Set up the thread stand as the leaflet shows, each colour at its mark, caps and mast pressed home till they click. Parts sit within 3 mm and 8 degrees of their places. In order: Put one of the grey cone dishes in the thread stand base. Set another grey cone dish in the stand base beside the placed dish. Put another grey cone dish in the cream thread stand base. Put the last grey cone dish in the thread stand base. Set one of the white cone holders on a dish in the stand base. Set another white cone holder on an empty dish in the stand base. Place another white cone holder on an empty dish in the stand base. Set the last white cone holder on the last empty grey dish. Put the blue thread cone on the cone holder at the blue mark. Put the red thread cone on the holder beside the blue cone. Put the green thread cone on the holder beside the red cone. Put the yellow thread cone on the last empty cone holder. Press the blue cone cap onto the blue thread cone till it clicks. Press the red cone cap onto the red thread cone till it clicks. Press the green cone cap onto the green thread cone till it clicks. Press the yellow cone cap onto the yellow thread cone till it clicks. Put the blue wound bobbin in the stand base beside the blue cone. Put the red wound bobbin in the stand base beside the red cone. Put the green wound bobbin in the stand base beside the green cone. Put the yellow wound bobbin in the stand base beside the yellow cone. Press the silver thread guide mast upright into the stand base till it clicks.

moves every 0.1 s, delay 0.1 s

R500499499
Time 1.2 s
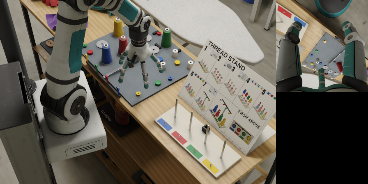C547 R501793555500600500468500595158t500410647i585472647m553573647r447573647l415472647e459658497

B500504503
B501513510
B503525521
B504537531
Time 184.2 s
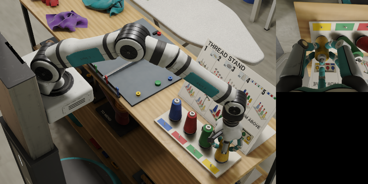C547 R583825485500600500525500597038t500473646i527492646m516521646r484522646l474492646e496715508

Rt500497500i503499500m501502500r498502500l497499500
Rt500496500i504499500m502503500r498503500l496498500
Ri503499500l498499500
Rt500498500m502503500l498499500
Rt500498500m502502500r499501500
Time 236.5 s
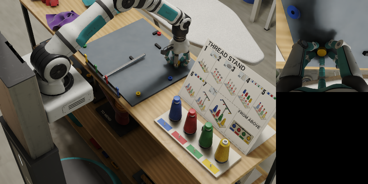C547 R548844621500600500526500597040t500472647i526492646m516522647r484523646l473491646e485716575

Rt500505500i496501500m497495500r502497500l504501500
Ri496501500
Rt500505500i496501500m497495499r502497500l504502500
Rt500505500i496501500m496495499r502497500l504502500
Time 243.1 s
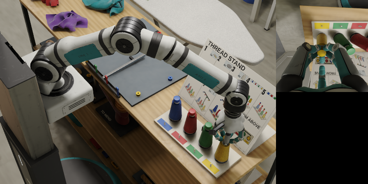C547 R583813485500600500525500597022t500482647i517495646m511515647r488517646l481494646e493709509

R499502500
hold
Rt501515492i487505493m486482486l518506490
hold
Rt501518490i483506490m483479482r513482487l522507487
R498502500t501527482i471510479m477470470r520472476l533511475
R498504500t501531476i465512471m474465461r523467467l539512467
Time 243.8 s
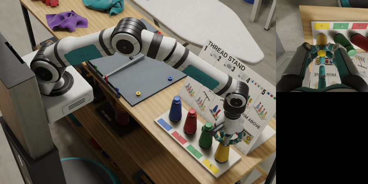C547 R583814485500600500525500597021t500482647i516495646m511515646r489517646l481494646e493710509

R498506500t501532476i465512471
R499508500t501531476m474465461
R499509500t501531477
R498511501
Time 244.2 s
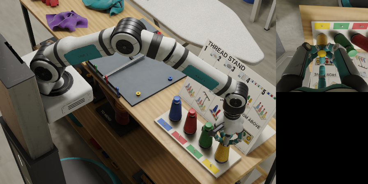C547 R583815485501600500525500597021t500483646i516495646m511515646r489516645l482494645e494710509

R499514501t500530478i462512466m475466465l538513467
R499515501
hold
hold
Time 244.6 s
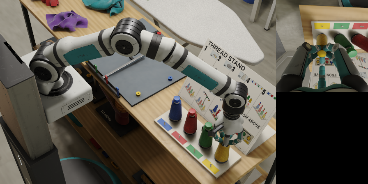C547 R583815485501600500525500597021t500483646i516495645m511515646r489516645l482494645e494710509

R499510500
R499505501
R499501501
R499497501
R499496500
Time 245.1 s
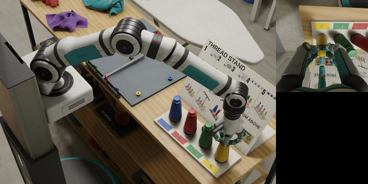C547 R583815485500600500525500597021t500483646i516495646m511514646r489516645l482494645e493710509

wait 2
Rt500516491i478507486m486480486r513481487l522507487
Rt500501500i499500500m500499500r500499500l501500500
Rt500499500i501500500m500501500r500501500l499500500
hold
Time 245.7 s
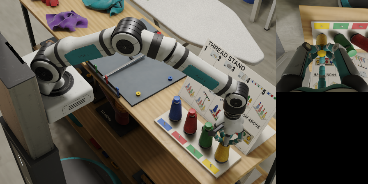C547 R583814485500600500525500597024t500481647i518495647m512516647r488517646l480493647e493709509

Rt500500499m500500499r500500499l500500499
Rt500500499i500500499m500500499l500500499
Rt500496499i504499499m502503499r497503499l496499499
Rt500493499i507497499m504506499r495505500l493498500
Rt500493500i507497500l494498501
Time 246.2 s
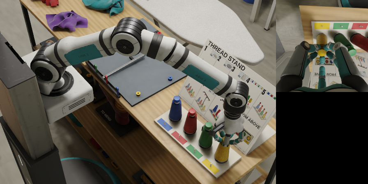C547 R583814485500600500525500597032t500477646i522494646m514519646r486521646l477493645e493709509

Rt500496501i504498501m502503500r498502501l497499501
Rt500499501l500500501
Rr501499500
Rr501499500
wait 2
R498490501
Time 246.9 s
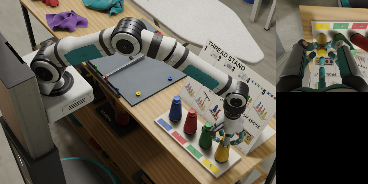C547 R583814485500600500525500597038t500473647i526492647m516522646r484522646l474492647e493709509

R497482504
R491478515
R483480527t500502500i498501500m499499500r501499500l502501500
R477485539500498500500t500501500i499500500m499500500r500499500
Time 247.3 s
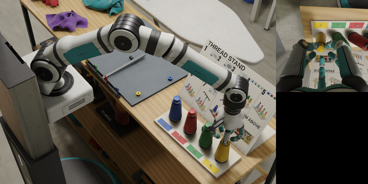C547 R581808489500600500525500597038t500473647i526492647m516522646r484522646l474492647e489702512

R474492546500497500500t500509496i488504494m493491495r507490495l512504494
R473498549500496500500t500501500i499500500m500499500r500499500l502500500
R473501549500495500500t500502499i497501499m499498499r502498499l503501499
R473504549501494501500t500509496i487504494m493489494r508489494l513504494
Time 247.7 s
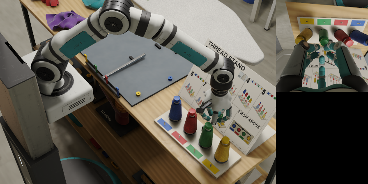C547 R571805509501600499520500598028t500478645i520493645m513518645r487517645l480494645e481692522

R473505549501493501500t500499501i502499501m501502501r499502501l497499501
R474506549500493500500t500501500i498501499m499499500r501498499l502501499
R475507550500492500500t500494503i509497504m505507504r495507504l491497504
R475508550501491500500
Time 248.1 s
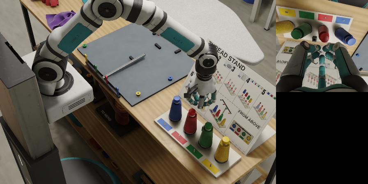C547 R559808530500600499510501599023t500479645i517494644m512516644r489515644l483494644e475686530

R476509549501491500500m502503502
R477510549500490500500
R478510550500489500500i501500501
R479511550501489500500
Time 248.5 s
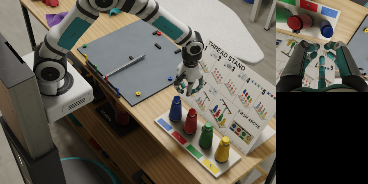C547 R550812551501600499496501600031t500477646i522493646m514520646r486519646l478493646e472684539

R480512550501488501500
R481514550500487501500
R483516550500487500500
R487518550501488500500
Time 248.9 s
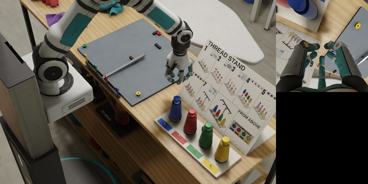C547 R541818573500600499477501597031t500476646i523493647m514520646r486519646l478493646e472686549

R490521548501489500500
R494524540501492500500
R498525530501496500500
R501520517
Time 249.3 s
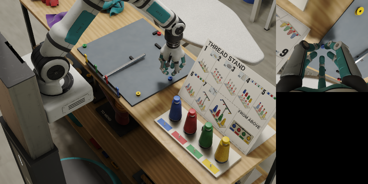C547 R538827591500600499465501594031t500476646i523493647m514520646r486519646l478493646e474692557

R501514507
R500506501
hold
hold
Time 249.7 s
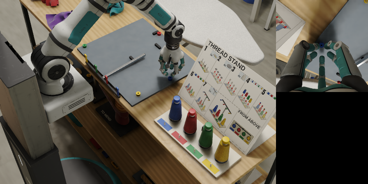C547 R538833596500600500464500593031t500476646i523493647m514520646r486519646l478493646e477696561

hold
hold
R500500498
R501500498
hold
